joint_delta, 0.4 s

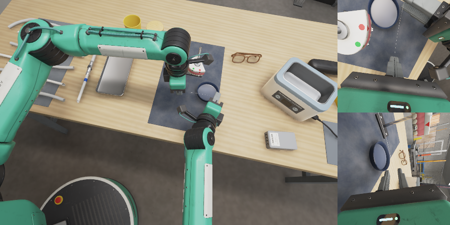R joints 84 -3 -85 59 -140 31 -43, 819 227 863, 72 59 -36, 29 21 93, 22. L joints 107 43 -99 77 105 -88 7, 699 297 888, 7 -12 -99, -45 -89 8, 0. Torso joints 409. Camera 527 34 1461, 17 33 -93, 91 -41 2

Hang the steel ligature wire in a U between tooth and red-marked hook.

R501495498489506495494478 L500500500500500500500500
